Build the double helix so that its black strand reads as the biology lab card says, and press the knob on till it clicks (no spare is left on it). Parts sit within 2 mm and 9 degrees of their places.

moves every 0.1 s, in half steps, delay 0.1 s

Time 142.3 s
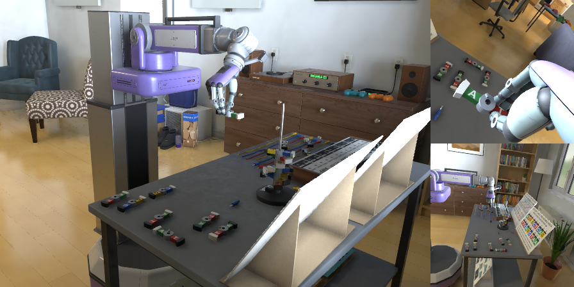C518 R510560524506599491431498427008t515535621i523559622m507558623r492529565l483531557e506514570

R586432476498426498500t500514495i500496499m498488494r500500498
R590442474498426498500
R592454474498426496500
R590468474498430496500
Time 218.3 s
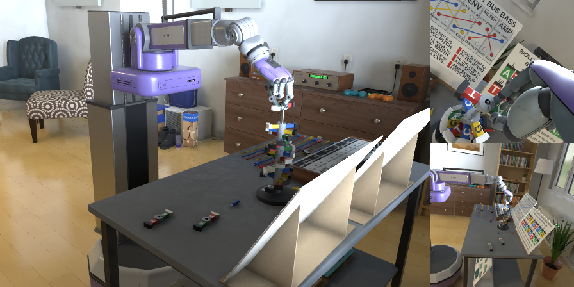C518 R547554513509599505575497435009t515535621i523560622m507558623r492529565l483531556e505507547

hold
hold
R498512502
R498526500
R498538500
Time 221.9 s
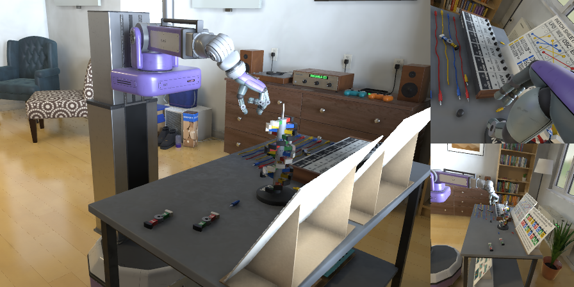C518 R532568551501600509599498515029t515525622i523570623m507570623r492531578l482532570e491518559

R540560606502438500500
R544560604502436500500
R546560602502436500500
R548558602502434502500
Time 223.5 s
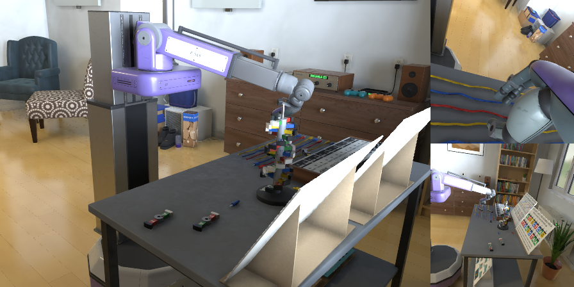C518 R567609624490599496457500591029t515525622i523570623m507570623r492531578l482532570e561552608

R540526572500424500500
R538524570502424500500
R536522568502426500500
R532518560500432498500
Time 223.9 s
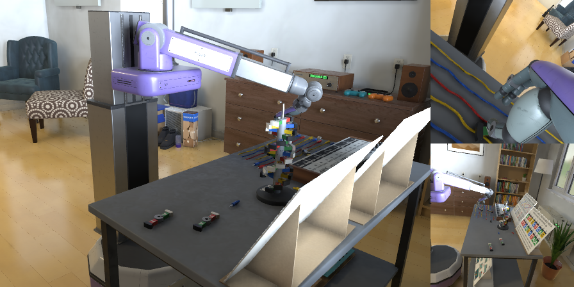C518 R575614638493599492418499557029t515525622i523570623m507570623r492531578l482532570e577557630

R528514552500440498500
R520508538500456498500
R512506524500470500500
R506502512
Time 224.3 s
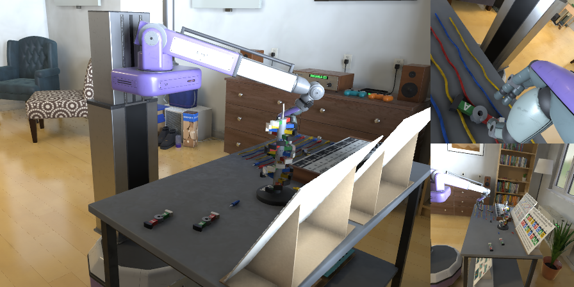C518 R580617648498599490403500524029t515525622i523570623m507570623r492531578l482532570e585560648

R502500504500494500500
hold
hold
R502508494500502500500t500501500i500499500m500498500
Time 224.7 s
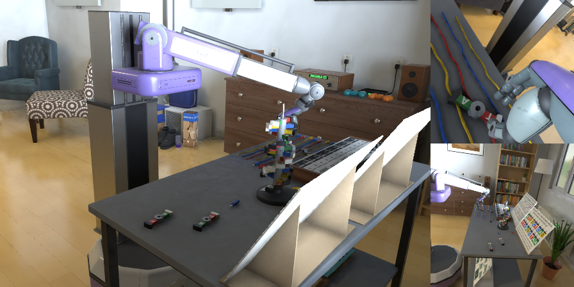C518 R581617649498599490402500519029t515525622i523570623m507570623r492531578l482532570e585560652

R504518490t500504500i500495500m500494500
R504526492
R502528496t500504501i500495500m500494500
R500524500t500504501i500495500m500494500
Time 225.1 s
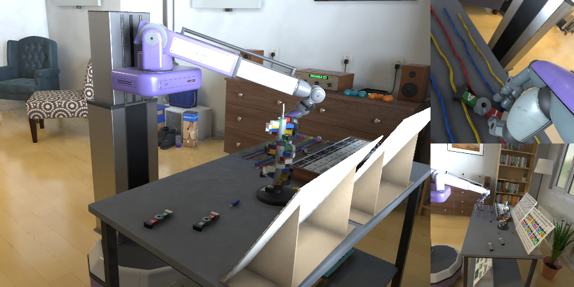C518 R582621648497599490402500520021t515529622i523565623m507564623r492531578l482532570e587563650

R498518500t500504500i500495499m500494500
R498510500t500506500i500495499m500494500
Rt500505500m500494500
Rt500501499i500503500m500499499
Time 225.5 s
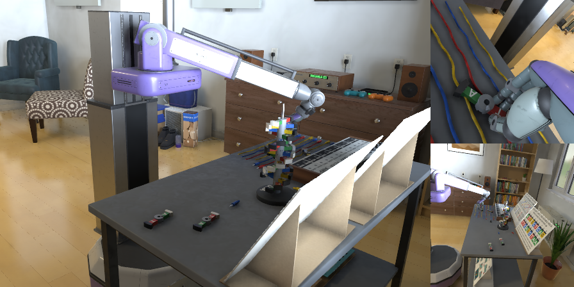C518 R582625648497599490402499520011t515533623i524560622m507558624r492531578l482532570e587567650

Rt501508497i499500500m499496498r500499498l500500499
Rt502515494i499496499m499493496r500499496l501499497
Rt502518492i499492498m499490495l502499496
Rt502516493r500499496l502499496
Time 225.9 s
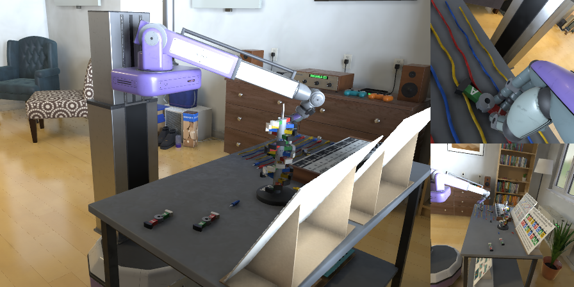C518 R582625648497599490402499520009t515535622i523560622m506558623r492531576l482531568e587567650

Rt501516494m499489495r500499496l502499496
Rr500499496l501499496
Rr500499496l501499496
Rr500499496
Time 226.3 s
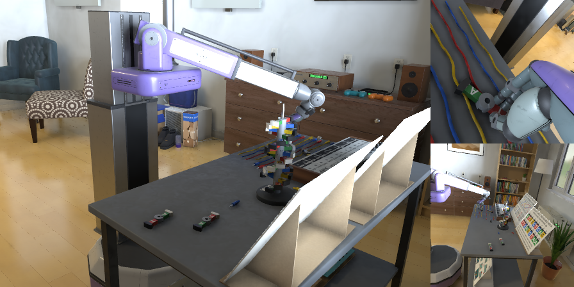C518 R582625648497599490402500520008t515535621i523560622m506557623r492530572l484530563e587567650

Rr500499496l500500498
Rr500499496l500500498
R498496498
R498490498r500500496l500501499
R498478498
R498462500
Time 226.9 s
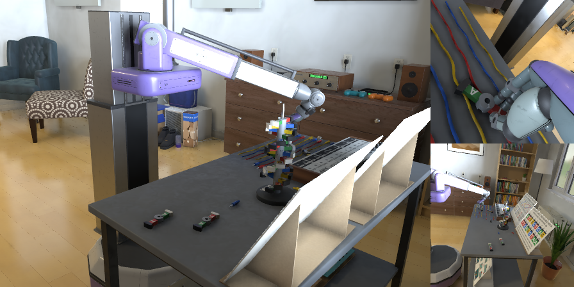C518 R582624648498599490402500520008t515535622i523560622m506557623r492528567l483530558e587567650

R496458492500512500500t500516494r499500497l500501499
R492466476500534500500
R490476458500556500500
R486480446500570500500
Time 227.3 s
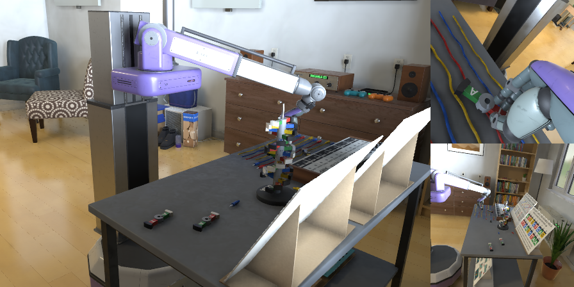C518 R581617646497599490404500529008t515535622i523559622m506557623r492528564l483531556e586561646

R486478438500576500500
R484476434500578500500
R484474434502578500500
R484472432502578500500
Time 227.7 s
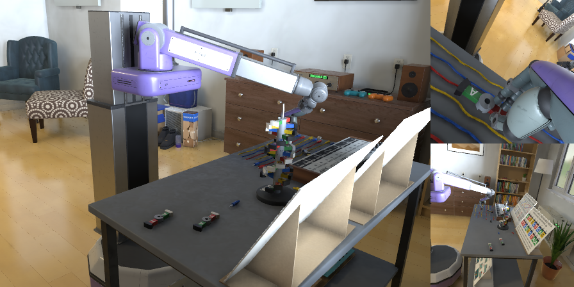C518 R579613635492599492430500571008t515535622i523559622m506558623r492528564l483531556e581557625

R484468428500578498500
R484466424500576500500
R484462422500576500500
R484458420500574500500
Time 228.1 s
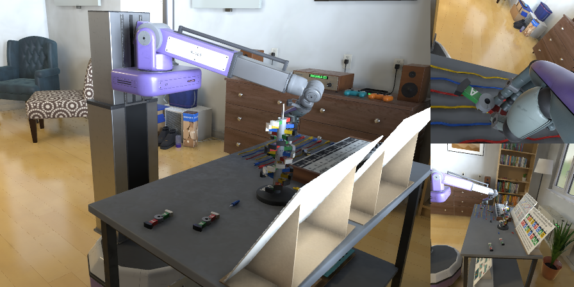C518 R576608621490599498476499597008t515535621i523559622m506558623r492528564l483531556e569552604

R482450416500574498500
R480444412500572498500
R480438408500570498500
R480434406500568500500
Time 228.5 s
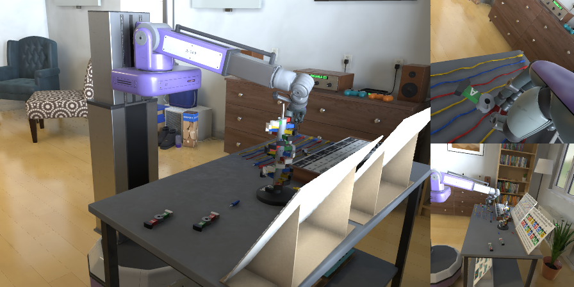C518 R574599605490599504526499597008t515535621i523559622m506558623r492528564l483531556e553544587

R480428402500564500500
R478422400500562500500
R478418398498558498500
R478416398498554498500
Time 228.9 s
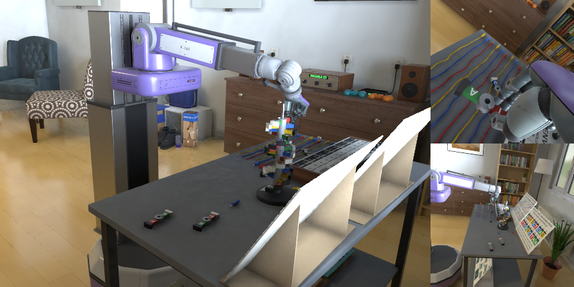C518 R570585586493599509566498575008t515535621i523559622m506558623r492528564l483531556e539533573

R476412396498550500500
R474412396500548500500
R474412392500544500500
R472414390498542500500
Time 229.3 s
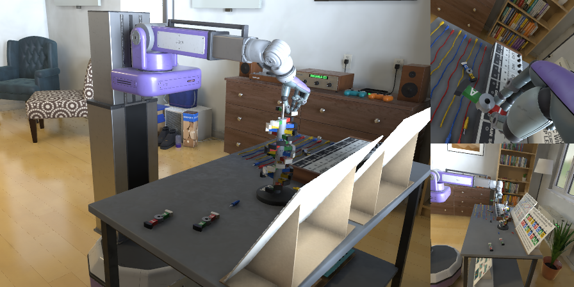C518 R567568566497599510588498548008t515535621i523559622m506558623r492528564l483531556e528519562

R470420388498538500500
R467424384498538500500
R463434382500536500500
R459444378498536500500
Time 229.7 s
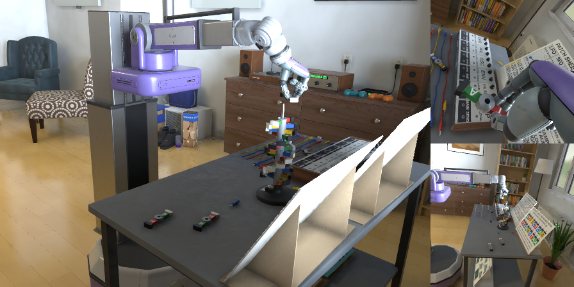C518 R561552544500599511598498522008t515535621i523559622m506558623r492528564l483531556e519506548

R457460380498534500500
R456478392498530500500
R462494414498524500500
R472502438498518500500
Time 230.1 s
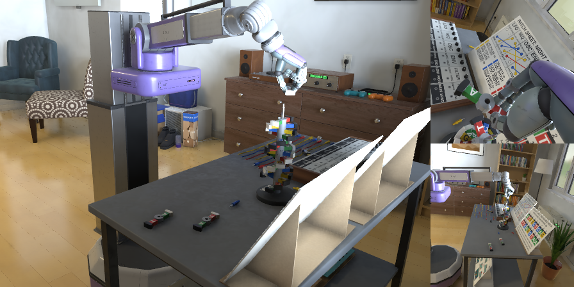C518 R554544521503599511600497499008t515535621i523559622m506558623r492528564l483531556e511499533

R482504464498510500500
R492502486
hold
hold
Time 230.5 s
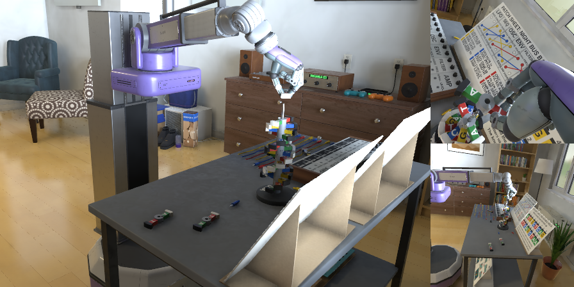C518 R550545512504599510599497490008t515535621i523559622m506558623r492528564l483531556e508499527

hold
hold
R496516500500496496500
R494534500500494494500
R494538500t500515495m499488495
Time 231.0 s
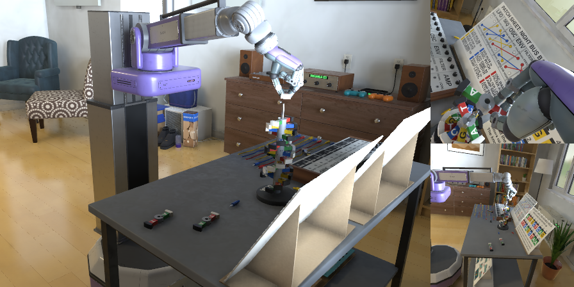C518 R550546512504599510600496491008t515535621i523559622m506558623r492528564l483531556e507500527

R496530500500498498500
R498520500
R498512500
R498504502
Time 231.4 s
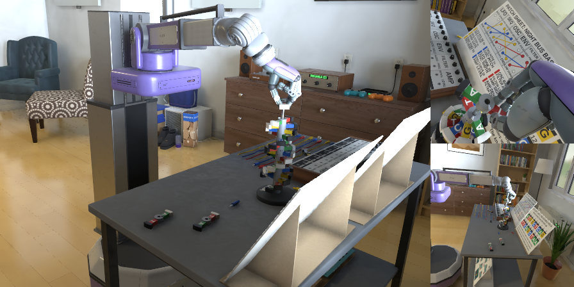C518 R549552511506599510600495493008t514534622i523559622m506557623r492528564l483531556e506506526

R498502502
R498502502
R498502502
R498502502
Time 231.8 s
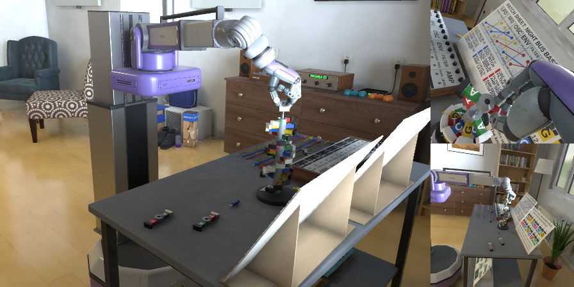C518 R549554511506599510600494493008t514534622i523559622m506557623r492528564l483531556e506507526

R498502502
hold
hold
hold
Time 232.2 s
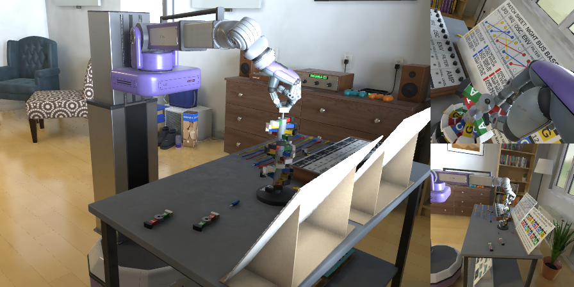C518 R549554512506599510600494493008t514534622i523559622m506557623r492528564l483531556e506508527

R498516502
R498530500
R498534500
R498524500
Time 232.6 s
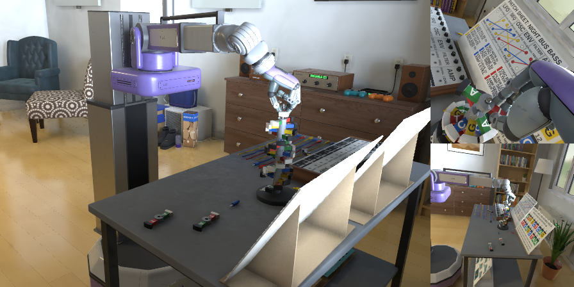C518 R549558512506599510600495493008t515535622i523559622m506557623r492528564l483531556e506510527

R498516502
R500510502
hold
hold
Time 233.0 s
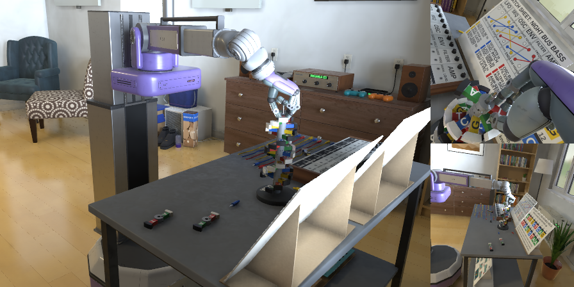C518 R550562512506599510600495493008t514535622i523559622m506557623r492528564l483531556e506514527

hold
R498498500t500508497i500497499m500494497
R498496500t500501500i500499500m500501500r500501500
Rt500499500i500501500r500501500
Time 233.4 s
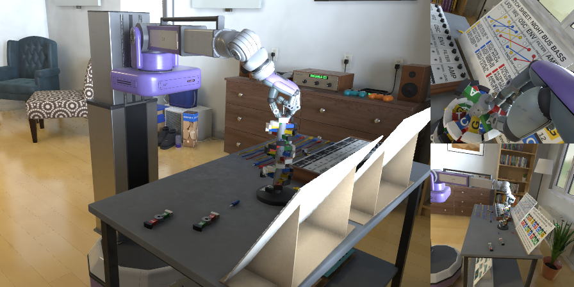C518 R550562512506599510600495493009t514534622i523559622m507558623r492528564l483531556e506514527

Ri500501500r500499500
Rt500499500i500501500m500500499r500499500
R498496502t500499500i500503500m500501500
R498490500t500495500i500509501m500505500l500500501
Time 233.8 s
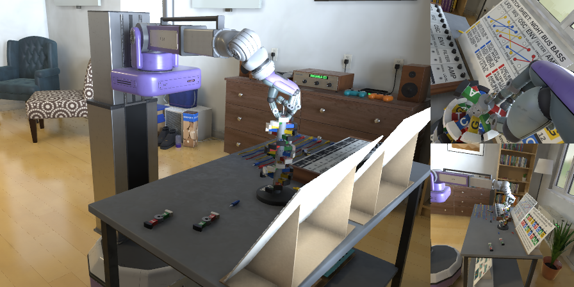C518 R550561511506599510600495493012t515532622i523561622m506559623r492528565l483531556e506514527

R498482498t500492500i500511500m500512500r500501505l499501504
R498472490t500494500m500510500r500501506l500500505
R492468478m500505500r500500506l500500507
R474476452500510500500i501500500r499502508l500500510
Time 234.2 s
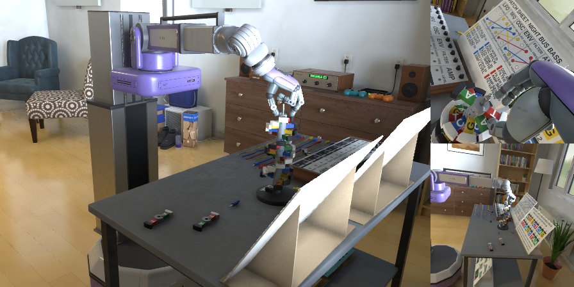C518 R549558510506599510600495493030t514526622i523571623m507570623r492529570l482531561e506511526

R450494430500520502500r500501504l500500506
R428526418500526502500i500498500r500501503l500500504
R414556420500528502500r500501502l500501502
R408580430500526502500l500501502
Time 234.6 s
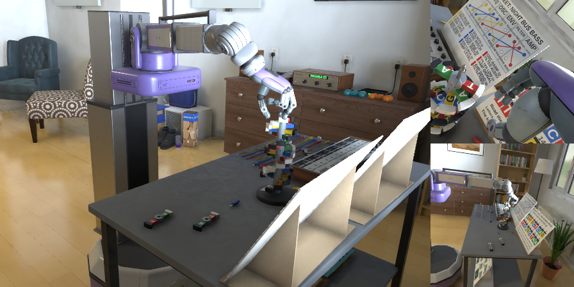C518 R539559496506599510598495481030t514525622i524570623m507570623r492530576l482531568e500510518

R408594442500522502500l500501502
R410602452500520502500
R410606456500520504500
R412608460500520504500
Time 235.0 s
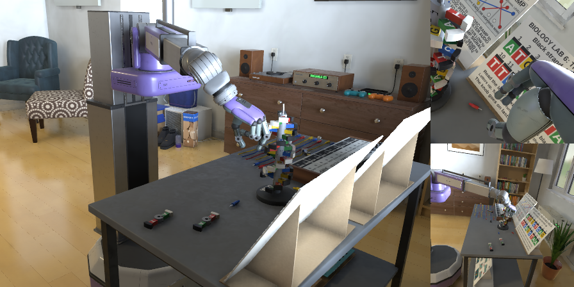C518 R522578485507599510594497466030t514525622i523570623m507570623r491531578l482532570e485525510

R414610462498520504500
R414610462498520502500
R416608464500518502500
R424598466500518504500
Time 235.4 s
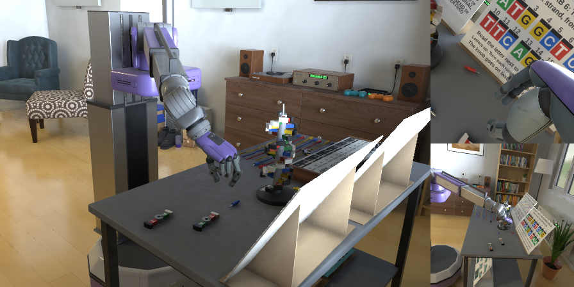C518 R505600477507599509589498454030t514525622i523570623m507570623r491531578l482532570e472544506

R436584472500516504500
R452564480500512502500
R468542488500508502500
R484520492
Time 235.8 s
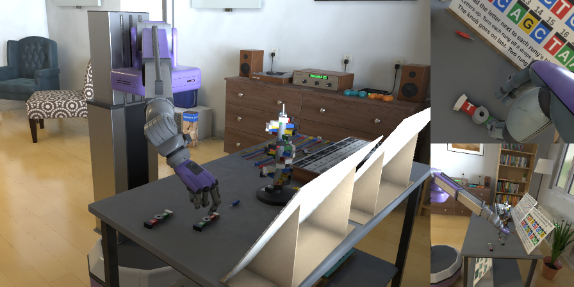C518 R494616471507599509584500445030t514525622i523570623m507570623r491531578l482532570e462558503

hold
hold
hold
R500498502
hold
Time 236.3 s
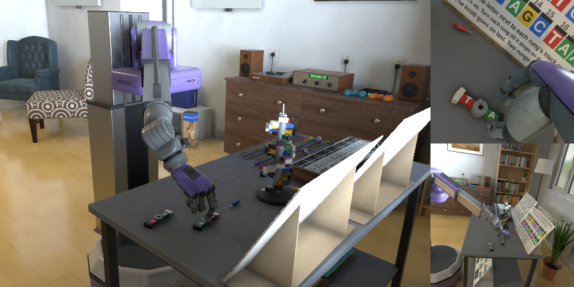C518 R493617470506599509583500444030t514525622i523570623m507570623r491531578l482532570e461561502

R500498502
R502498502
hold
R500498502
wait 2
R498520502t501503499m500497499
R498540502500502500500t501506499i500497500m500493499
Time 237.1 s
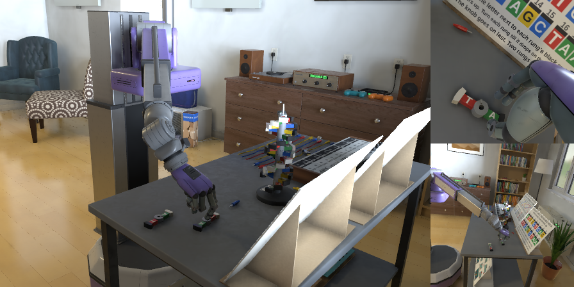C518 R493617471506599509583500444030t514525622i523570623m507570623r491531578l482532570e461561502

R498540502
R500524502t500504500i500497500m500495500
R500510502t500503500i500497500m500496500
Rt500503500i500497500m500496500
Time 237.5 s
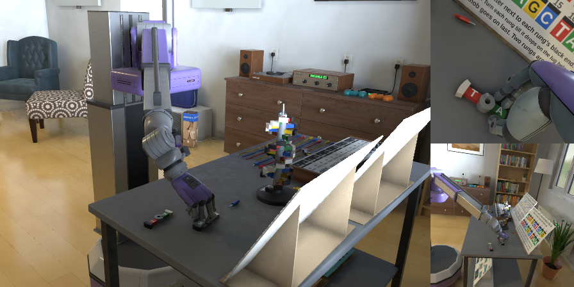C518 R492624471506599509583500444019t515531621i523567623m507563623r491531578l482532570e461566502

Rt500503500i500497500m500496500
Rt500503500i500497500m500496500
Rt500504500i500497500m500495500
Rt500499500i500496500m500501500
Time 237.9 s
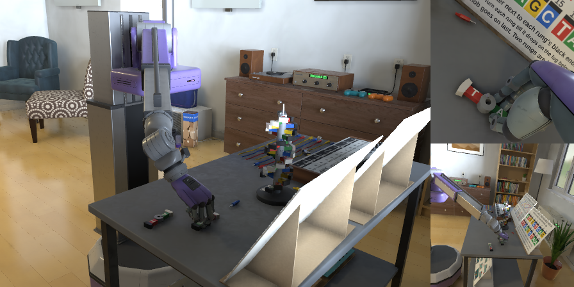C518 R493625471506599509583500444013t515533622i523564623m507559623r491531578l482532570e461567502

Rt500503499i500499500m500498499
Rt501511496i499497499m499495497r500500497l501500499
Rt502517494i499495499m499491496r500499496l501499496
Rt502518493i499493498m499490495r500499496l502499496
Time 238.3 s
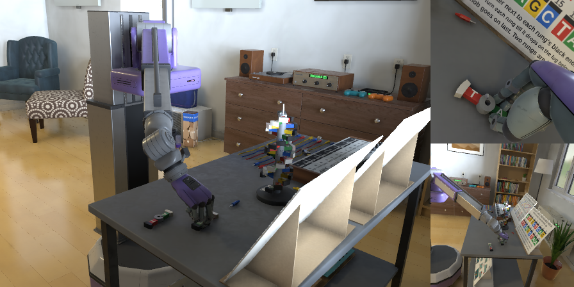C518 R493625471506599509583500444011t515534622i523562623m507558623r491531578l482532570e461567502

Ri499492498r500499496l502499496
Rm499489495r500499496l501500496
Rr500499496l501499496
R500496502t501516494r500499496l501499496
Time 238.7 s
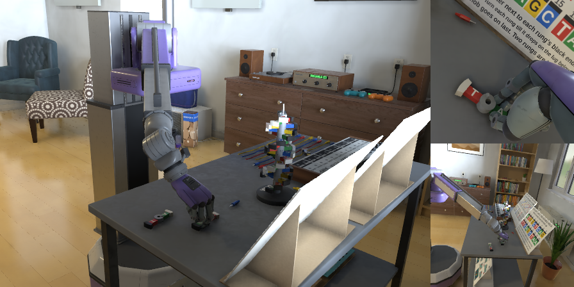C518 R493625471506599509583500444009t516535621i523561622m506558623r492530573l483531564e461567502

R500490502r500499496l501500496
R500478500r500499496
R500462500r500499496
R506448508500510500500r500500496l500500498
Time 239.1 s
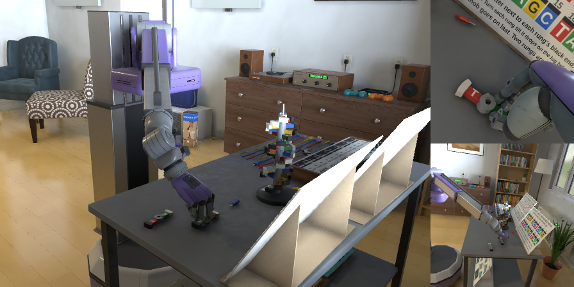C518 R493623471506599509583500444009t516535622i523561622m506558623r492529568l484531559e461565503

R518434524498530500500
R532422538498548500500
R544410548498562498500r500500497
R550402550498566498500
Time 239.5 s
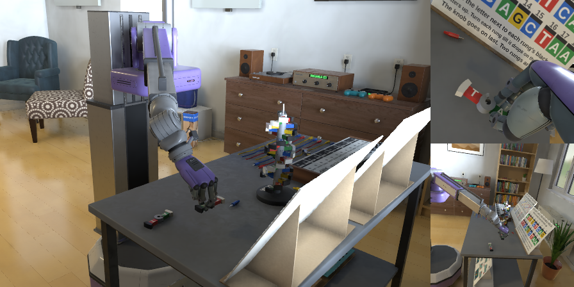C518 R496611474507599507572500430009t515535622i523561622m506557623r492528566l483531556e465555511

R552398552500568500500
R554396554500568500500
R554396554498568500500
R554396558498566500500
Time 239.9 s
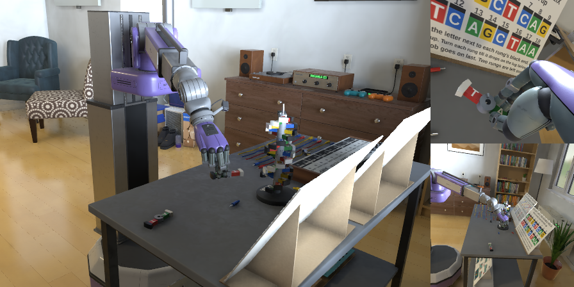C518 R506592484510599503534500406009t515535622i523561622m506557623r492528564l483531556e480538531

R556396558498566500500
R556400560500566500500
R558400560500566502500t500517494m500490496
R560404564500566502500
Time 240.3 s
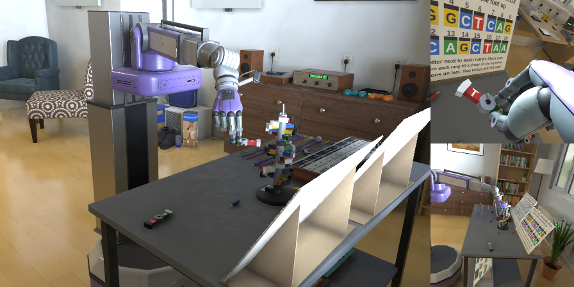C518 R516572495511599497490498401009t515535622i523561622m506557623r492528564l483531556e497522547

R566408566500568502500
R570418566500568502500
R576426568502568502500i500495498m498488494
R580440566502564502500
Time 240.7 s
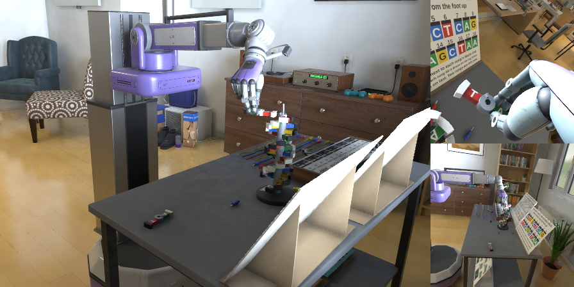C518 R528554508508599492447497415008t515536622i523560622m507559623r492528564l483531556e519507557

R578458560502558502500
R566476546502546502500
R550488534502534500500
R530496520504520500500
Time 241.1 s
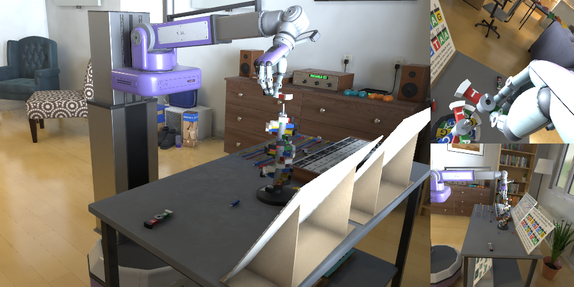C518 R543545520504599488419496442009t515535622i523560622m505558623r492528564l483531556e542500561

hold
hold
hold
hold
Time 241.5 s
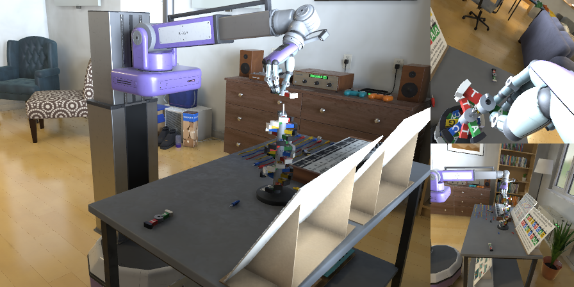C518 R547545522503599489414497449009t515535622i523560622m505558623r492528564l483531556e548499561

hold
hold
R496498498
hold
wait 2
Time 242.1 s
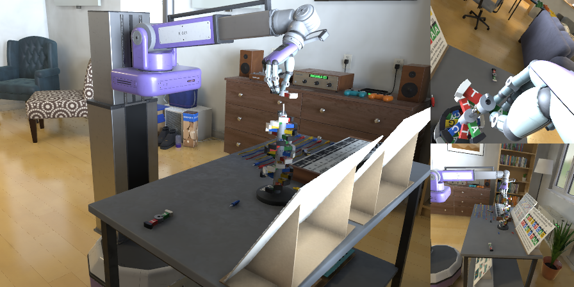C518 R547545522503599490414497449009t515535622i523560622m505558623r492528564l483531556e548499560

R498516498
R500534496
R500540496502500500500
R498530498
